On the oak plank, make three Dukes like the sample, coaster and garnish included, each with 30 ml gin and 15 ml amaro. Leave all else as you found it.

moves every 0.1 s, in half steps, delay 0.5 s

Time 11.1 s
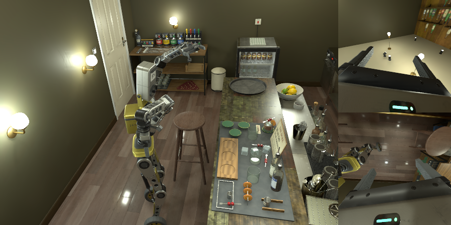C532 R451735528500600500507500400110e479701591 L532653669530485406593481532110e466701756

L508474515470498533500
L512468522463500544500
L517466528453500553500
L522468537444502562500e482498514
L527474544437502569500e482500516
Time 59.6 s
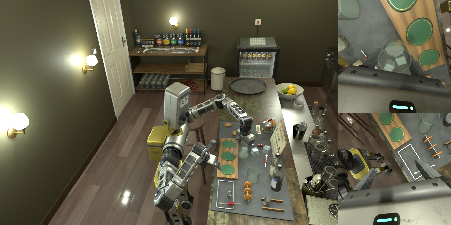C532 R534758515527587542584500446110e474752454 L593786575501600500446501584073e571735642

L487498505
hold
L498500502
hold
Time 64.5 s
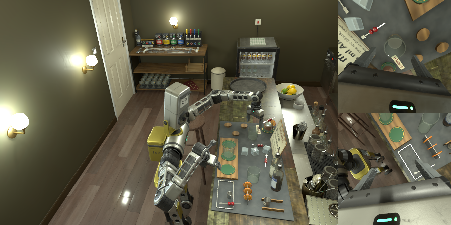C532 R534758515527587542584500446110e474752454 L625778628500600500446500584098e566739666

L500534500
L500522500
L500510500
L500504500
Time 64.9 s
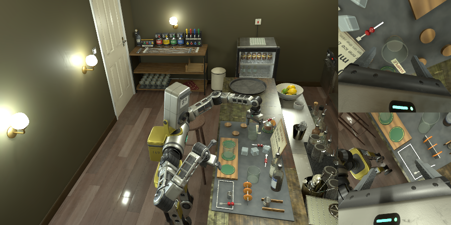C532 R534758515527587542584500446110e474752454 L626789629500600500446500584098e566743669

hold
L500500500500500500483
hold
hold
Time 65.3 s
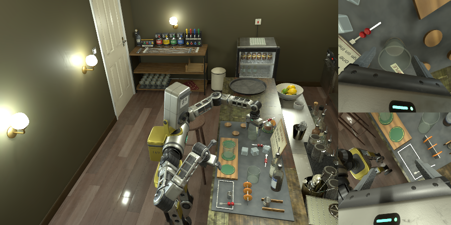C532 R534758515527587542584500446110e474752454 L626796629500600500446500584098e566746670

L500500500
hold
hold
L500500500500500500493
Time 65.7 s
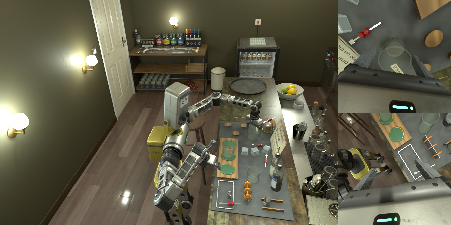C532 R534758515527587542584500446110e474752454 L626797629500600500446500584087e566746670

hold
L500500500500500500493
hold
L500500500500500500493
L500500500500500500504
hold
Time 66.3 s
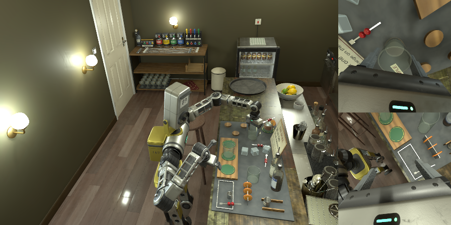C532 R534758515527587542584500446110e474752454 L625797629500600500446500584074e566746670

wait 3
L498472498
L489446495
L458442483
L421458472e476476531
L401476466e471482539
L394490463e474490535
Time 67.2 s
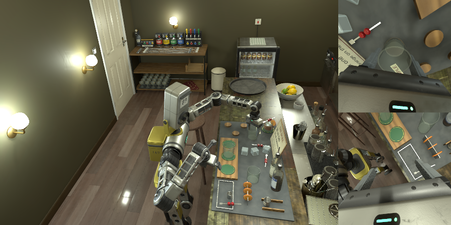C532 R534758515527587542584500446110e474751454 L625797629500600500446500584073e566746670

L392496461e479492528
L394496461e483492520
L402496464e486488512
L415496470
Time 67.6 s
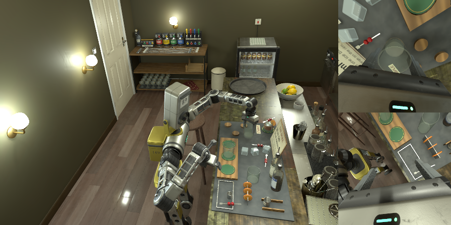C532 R535758515527587542584500446110e474751454 L614786624501600500446500584073e563742673

L442496479
L467498488
L485500494
L492498497
